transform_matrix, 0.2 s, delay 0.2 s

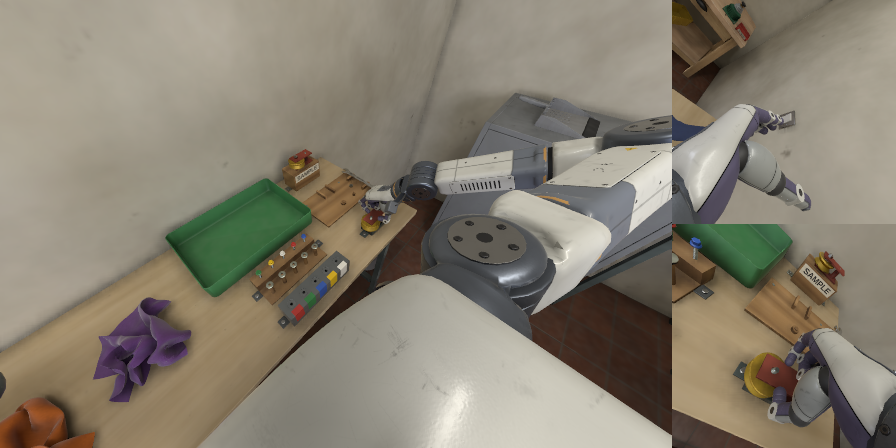R 336 -488 51, 0 0 -100, 100 1 0, 19, tips 17 22 107, 17 69 108, 7 45 63, -10 43 56, -22 42 51. L 468 480 592, 98 19 9, 16 -94 29, 96, tips 15 12 123, 21 -106 124, 4 -106 125, -13 -107 122, -28 -104 102. Base. Head -47 51. Camera 102 -56 594, 43 -47 -77, -73 -68 0
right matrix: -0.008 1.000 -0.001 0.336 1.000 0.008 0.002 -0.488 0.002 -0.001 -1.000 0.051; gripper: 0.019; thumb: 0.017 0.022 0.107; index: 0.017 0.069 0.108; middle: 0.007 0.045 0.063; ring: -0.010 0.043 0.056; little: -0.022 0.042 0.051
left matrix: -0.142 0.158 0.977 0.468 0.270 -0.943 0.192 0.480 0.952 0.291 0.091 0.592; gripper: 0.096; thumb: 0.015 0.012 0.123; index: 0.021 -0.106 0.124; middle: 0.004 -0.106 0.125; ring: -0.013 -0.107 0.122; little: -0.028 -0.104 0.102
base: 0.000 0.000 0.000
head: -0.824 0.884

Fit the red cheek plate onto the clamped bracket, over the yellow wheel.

right matrix: -0.008 1.000 -0.002 0.336 1.000 0.008 0.001 -0.488 0.001 -0.002 -1.000 0.050; gripper: 0.004; thumb: 0.017 0.032 0.104; index: 0.019 0.058 0.104; little: -0.022 0.042 0.052
left matrix: -0.142 0.158 0.977 0.468 0.271 -0.943 0.192 0.480 0.952 0.292 0.091 0.592
